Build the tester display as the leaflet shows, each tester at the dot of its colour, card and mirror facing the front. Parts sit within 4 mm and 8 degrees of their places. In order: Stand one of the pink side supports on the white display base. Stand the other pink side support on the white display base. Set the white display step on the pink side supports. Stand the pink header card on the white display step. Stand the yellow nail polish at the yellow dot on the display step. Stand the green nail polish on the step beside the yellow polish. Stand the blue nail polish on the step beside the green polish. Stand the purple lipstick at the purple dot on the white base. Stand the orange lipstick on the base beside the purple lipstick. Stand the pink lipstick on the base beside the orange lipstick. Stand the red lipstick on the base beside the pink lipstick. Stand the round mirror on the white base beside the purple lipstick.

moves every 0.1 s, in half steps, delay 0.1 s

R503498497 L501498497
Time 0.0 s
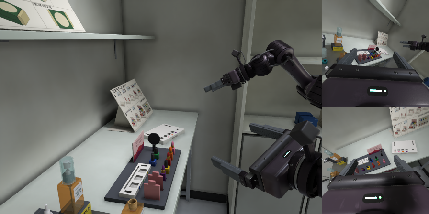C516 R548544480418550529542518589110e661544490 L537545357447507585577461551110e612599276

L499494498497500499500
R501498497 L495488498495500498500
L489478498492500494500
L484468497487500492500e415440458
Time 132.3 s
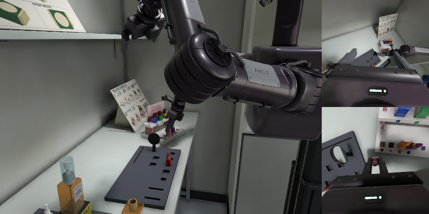C516 R506611532468594514547503588019e584516562 L480498445472562573577469555110e516505343

R489524582505522496500
R494528561504516499500
R497524533502510499500
R500518513
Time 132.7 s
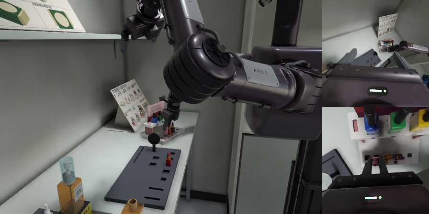C516 R504617549473594520560500580019e584518562 L480498445472562573577469556110e516505343

R502508499
hold
R501498497
hold
R502500499
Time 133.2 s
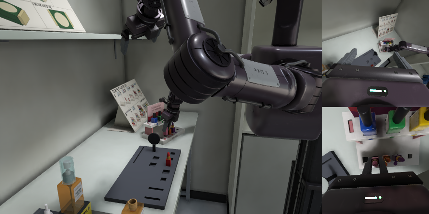C516 R503618549474594521561500579019e583518562 L480498445472562573577469555110e516505343

R502502499501500502500
R499506498
R501508497501500502500
R501508497
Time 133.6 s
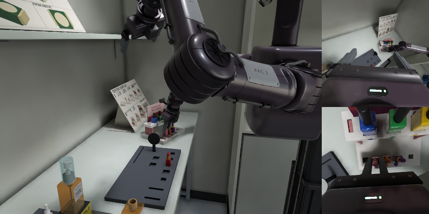C516 R503620549473594521561500579019e583519562 L480498445472562573577469555110e516505343

R502508499
R502508499
R501508497
R501508497
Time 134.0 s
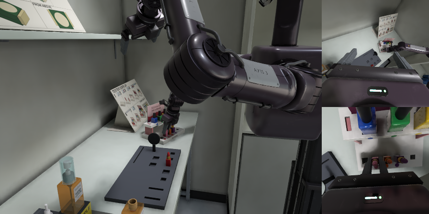C516 R503622549473594521561500579019e582520562 L480498445472562573577469555110e516505343

R502508499
R504506499
R501502497
hold
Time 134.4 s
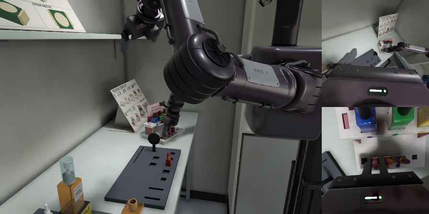C516 R503624549473594521561500579019e582520561 L480498445472562573577469555110e516505343

hold
hold
R502500499500500500510
R502500499500500500507
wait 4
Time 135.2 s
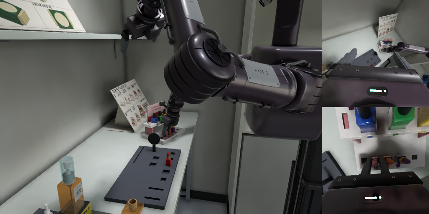C516 R503624549473594521561500579026e581521561 L480498445472562573577469555110e516505343

hold
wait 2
R501488497
R501476497
R502462499
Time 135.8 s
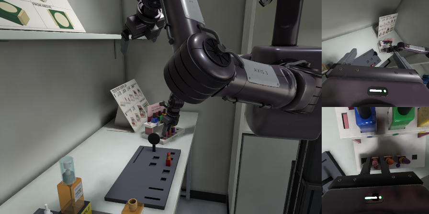C516 R503623549473594521561500579026e582520561 L480498445472562573577469555110e516505343

R504452499
R502446499
R501448497e506482500
R502456489e499480498
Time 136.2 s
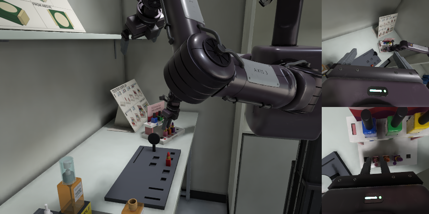C516 R503614549473594521561500579026e585518562 L480498445472562573577469555110e516505343

R505468473500498500509
R506476449499494498500
R507480430495490498500
R509482410489486498500
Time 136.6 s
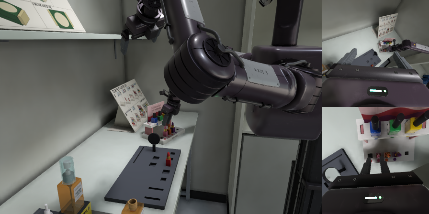C516 R504607543472594520559500581026e584515562 L480498445472562573577469555110e516505343

R510484397485480499500
R511490392485476499500
R508496391487474498500e461494486
R504502391496476499500e441490476
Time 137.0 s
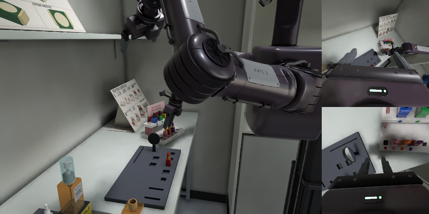C516 R505603522472596507547508588035e581514561 L480498445472562573577469555110e516505343

R501506394503478503500e427492466
R500508396512478504500e411494453
R500506398515480505500e402492437
R501506400514484504500
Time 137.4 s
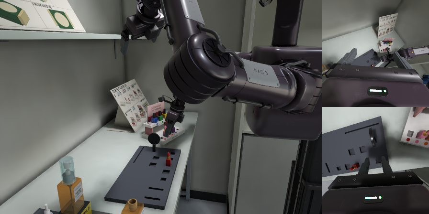C516 R506605499470595503531506595035e566512554 L480498445472562573577469555110e516505343

R503510406510488503500
R502512421505492502500
R502514440
R504514463
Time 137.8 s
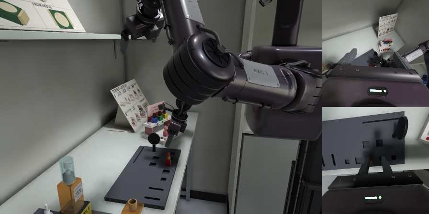C516 R505607479467594508522499598035e547512538 L480498444472562573577469555110e516505343

R502514480
hold
hold
R503498501
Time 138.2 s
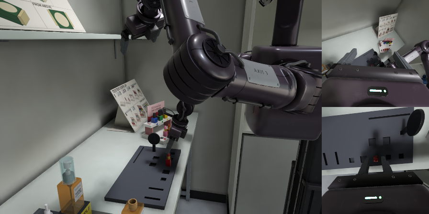C516 R505610473467594508521499598035e543515533 L480498444472562573577469555110e516505343

hold
R503500501
R503508501498500501500
R505516502
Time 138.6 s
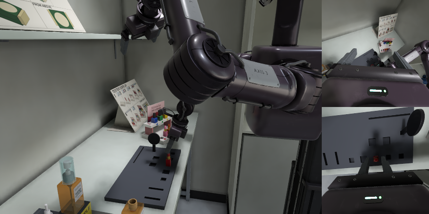C516 R505610473467594508521500598035e543515533 L480498444472562573577469555110e516505343

R505532502
R503546501
R503552501
R502546499e493522492
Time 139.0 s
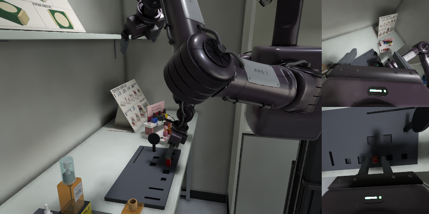C516 R506619474467594507521500598035e543519533 L480498444472562573577469555110e516505343

R502532499
R502518499
R503508501
R503502501
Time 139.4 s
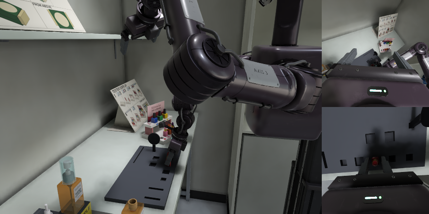C516 R506625473467594507521500598035e542523532 L480498444472562573577469555110e516504343

hold
R502498499500498500478
R502498499
hold
hold
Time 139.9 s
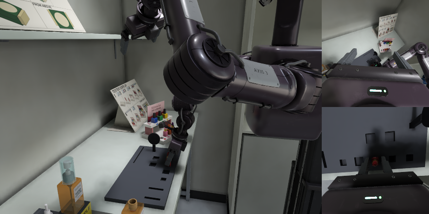C516 R506625473467594507520500598035e542523532 L480498444472562573577469555110e516505343

hold
hold
hold
R503500501500500500493
R503500501500500500504
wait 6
R503492501
R503482501
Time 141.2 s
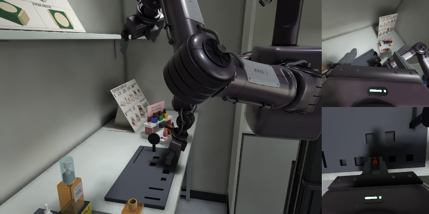C516 R506625473467594507520500598019e542523532 L480498444472562573577469555110e516505343

R501472504
R502470512
R501468534498504501500
R502468554498508501500
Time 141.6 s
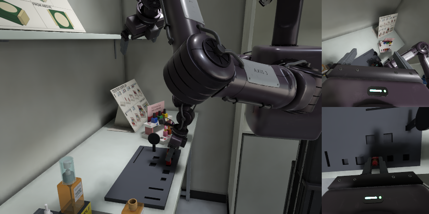C516 R506620475467594507521500598019e543520534 L480498444472562573577469555110e516505343

R499466577501512502500
R501464593501516502500
R499464600499518503500e569474558
R497466601499520503500
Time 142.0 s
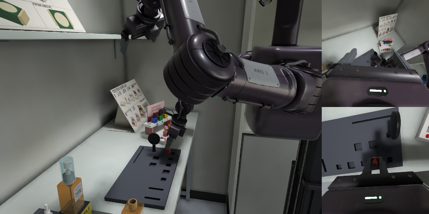C516 R505613490467594509529501596019e554516546 L480498444472562573577469555110e516505343

R495470601501522502500
R490478603500522500500
R486492605501522497500
R483506603501522497500
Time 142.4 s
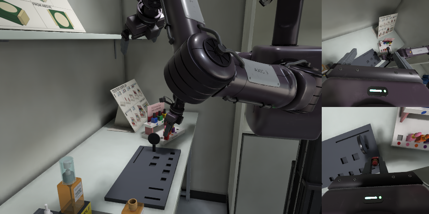C516 R504607513467594514544502590019e570513556 L480498444472562573577469555110e516505343

R483522597501520497500
R482532589501518497500e505506502
R485534573502514499500e496510499
R491534552502508499500e493512498
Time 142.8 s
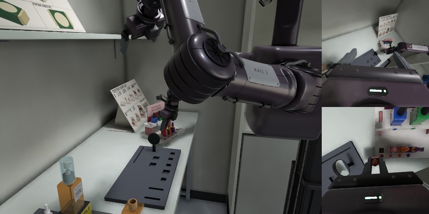C516 R500612535473594519557500582019e575515559 L480498445472562573577469555110e516505343

R497530527502504499500
R499520509
R502508499
R504500499500502500500
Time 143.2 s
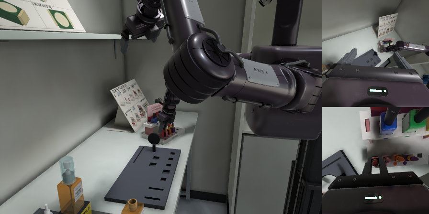C516 R498618542474594521560499580019e574517559 L480498445472562573577469555110e516504343

hold
R501498497
hold
R499502498501498502500
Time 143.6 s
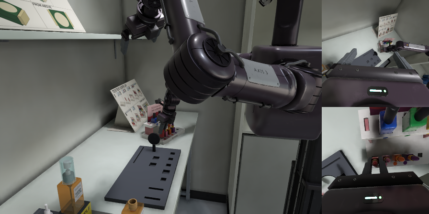C516 R498619542474594521561499579019e574517559 L480498445472562573577469555110e516505343

R499506496
R501508497
R499508498
R501508497
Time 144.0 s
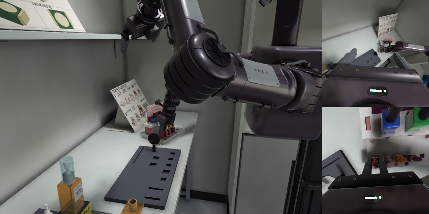C516 R498620542473594521560500580019e574517558 L480498445472562573577469555110e516505343

R504508499
R502508499
R502508499
R501508497
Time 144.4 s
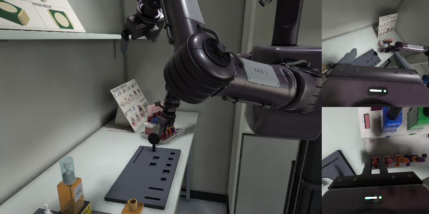C516 R498622542473594521560500580019e573518558 L480498445472562573577469555110e516505343

R501508497
R502504499
hold
hold
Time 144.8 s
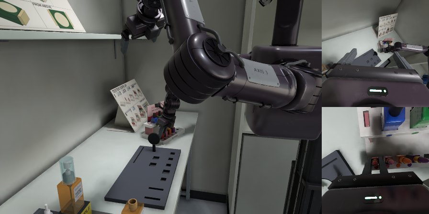C516 R498624542473594521560500580019e573519558 L480498445472562573577469555110e516504343

R502500499500500500510
R502500499500500500507
hold
hold
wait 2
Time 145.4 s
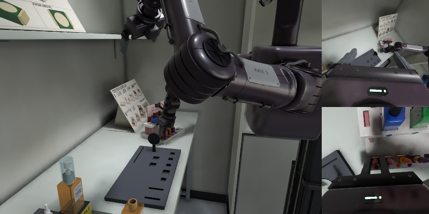C516 R498624542473594521560500580029e573519558 L480498445472562573577469555110e516505343

hold
hold
hold
R502490499
R502480499
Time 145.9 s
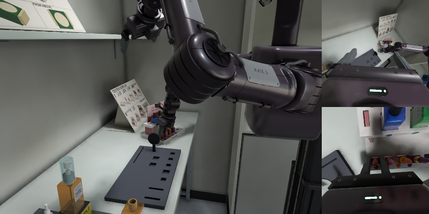C516 R498624542473594521560500580026e573519558 L480498445472562573577469555110e516504343

R501464497
R501450497
R501444497
R501446497
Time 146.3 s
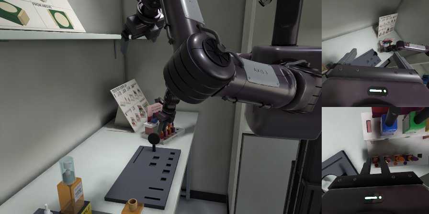C516 R497615542473594521560500580026e575517559 L480498445472562573577469555110e516504343

R499448492500496500500
R495448480498490501504
R491444461497482499500e492478494
R484440442498476501500e483470489
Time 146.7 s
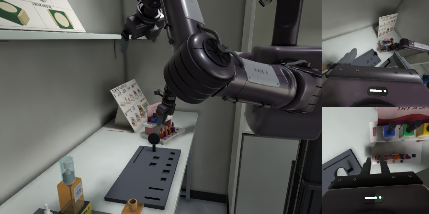C516 R497604539472594518556501583026e577513560 L480498445472562573577469555110e516505343

R480450424497470499500
R481466416498468494500
R481486409499468492500
R482506411499472490500
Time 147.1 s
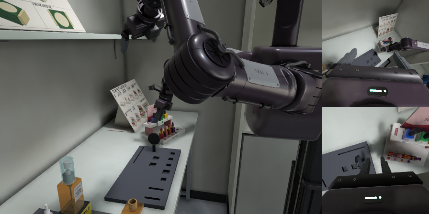C516 R492595522471595510536501593030e572508556 L480498445472562573577469555110e516505343

R485520427499478492500
R489524445500484494500
R496522465
R499516485
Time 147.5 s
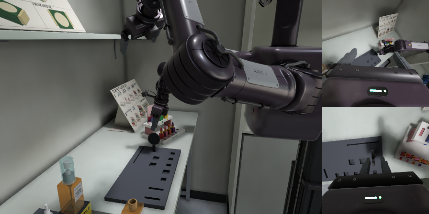C516 R489599508476597506521499598030e560508549 L480498444472562573577469555110e516505343

hold
hold
hold
R502498499500498500500
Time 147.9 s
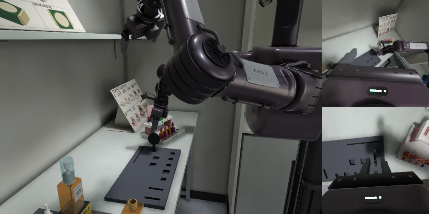C516 R489601507475597506522499598030e558509548 L480498444472562573577469555110e516505343

hold
hold
R502506499499502503500
R504518499
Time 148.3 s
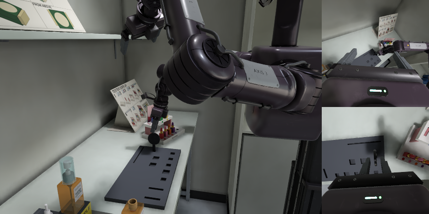C516 R488601507475597506521500598030e558509548 L480498444472562573577469555110e516505343

R504534499e490512495
R502548499e484516491
R502560499
R502564499
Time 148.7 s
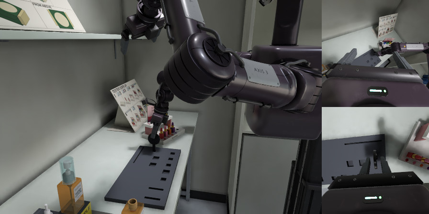C516 R489610507475597506522500598030e557511548 L480498444472562573577469555110e516504343

R502558499
R502546499
R502530499
R502516499
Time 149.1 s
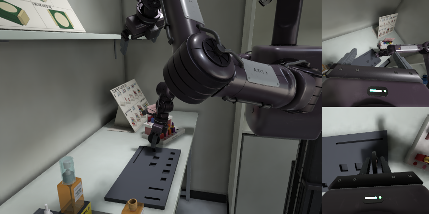C516 R488622507475597506522500598030e555518546 L480498444472562573577469555110e516504343

R502506499
hold
hold
R502498499500500500478
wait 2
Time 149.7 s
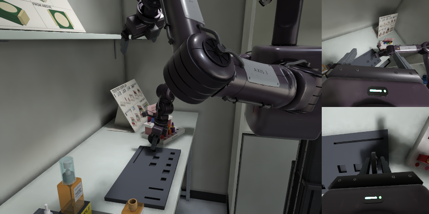C516 R488623507475597505522500598030e554519546 L480498444472562573577469555110e516504343

hold
hold
hold
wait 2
R503490501500500500504
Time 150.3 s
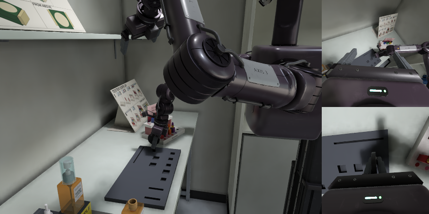C516 R488623507475597506522500598013e554519546 L480498444472562573577469555110e516504343

R503480501
R504470501498504501500
R508462504498508501500
R514456516498516501500
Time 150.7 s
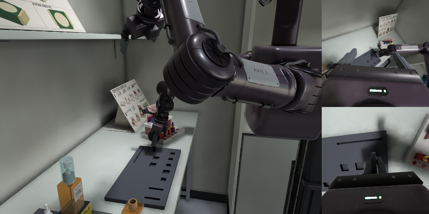C516 R489619507475597505523501597013e555518547 L480498444472562573577469555110e516504343

R525454529497524499500
R530452538498530501500
R534454543499534503500e538478523
R534460543497536503500
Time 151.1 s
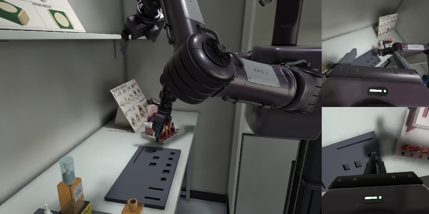C516 R494609513475597508542503591013e562514552 L480498444472562573577469555110e516504343

R532464544498536505500
R528466543498536505500
R525470542498536505500
R525472542498536505500
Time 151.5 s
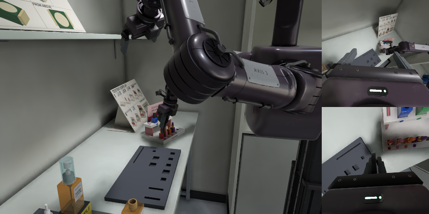C516 R500601523475596513565507576013e572511557 L480498445472562573577469555110e516505343

R523472543498536505500
R522474543498534505500
R520478544497534503500
R518482547496536501500
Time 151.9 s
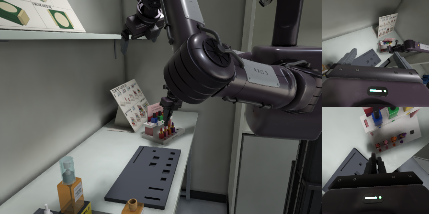C516 R505596533475595518582511556013e580512560 L480498445472562573577469555110e516505343

R515484548496536501500
R513488549496536501500
R515490548496536499500
R515494548495536498500e504494501
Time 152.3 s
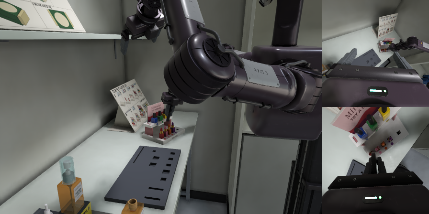C516 R508593544480596521594513531013e586512562 L480498445472562573577469555110e516505343

R517498547497536497500e497494499
R518502547496536495500e497492499
R520506546496534495500e492490496
R522506545498534494500e495492498
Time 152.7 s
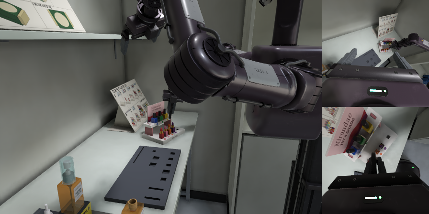C516 R511593555488597521599511503013e587511562 L480498445472562573577469555110e516504343

R526510544497536492500
R528514543499536492500
R529520541499534492500
R530528538499534492500
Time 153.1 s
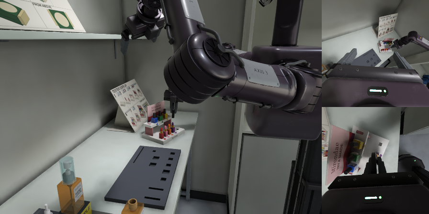C516 R516597565500598521597506476013e587511562 L480498445472562573577469555110e516505343

R529536534501534491500
R525546529504534492500
R521554522504534494500
R515552512505528496500
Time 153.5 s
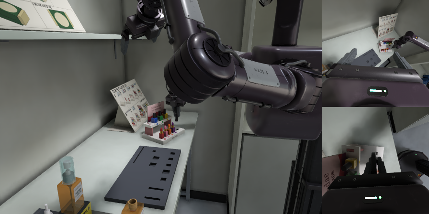C516 R522606573511597521588500452013e584514562 L480498445472562573577469556110e516505343

R508546506503522497500
R504534501502514499500
R504522499502506499500
R503510497
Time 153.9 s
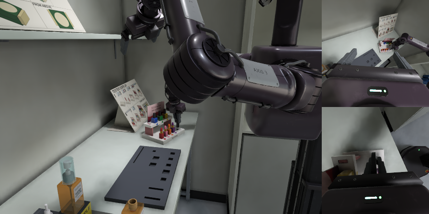C516 R523616574516596521580499439013e579517561 L480498445472562573577469556110e516505343

hold
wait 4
R501496497
hold
hold
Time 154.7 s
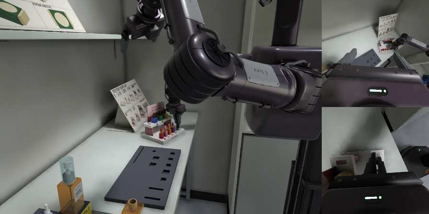C516 R524616574517596521580499439013e578518560 L480498445472562573577469555110e516505343

hold
R501500497501502502500
R499504498499502503500
R499506498
R499508498
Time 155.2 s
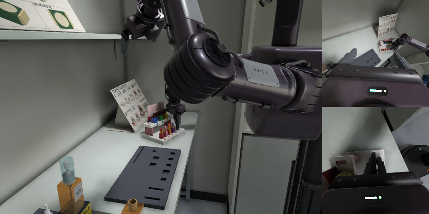C516 R523617574516597520579500439013e578518560 L480498445472562573577469555110e516505343

R501508497
R501506497e488500496
R502506499e490496495
R504508499
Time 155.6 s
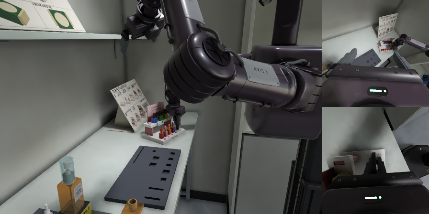C516 R523619574516597520579500439013e578519560 L480498445472562573577469555110e516504343

R501506497
R501506497
R501508497
R501508497
